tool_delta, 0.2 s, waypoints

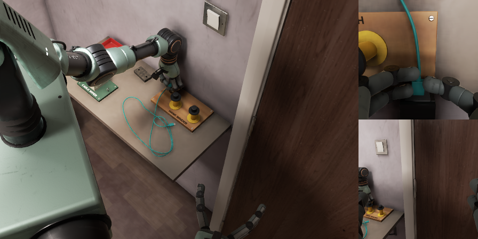R 141 860 391, 38 -7 92, 92 -4 -38, 126, tips 0 -75 146, 12 74 147, -12 74 147. L -11 1159 994, 1 100 -1, -69 2 72, 6, tips 0 14 130, 12 -7 131, -12 -13 131. Base. Camera 1195, 2 81 59, 100 -2 0

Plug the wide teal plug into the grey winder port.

R501500499499499500500 L499501500500499500509t500503500i500490500m500496500 B500500500
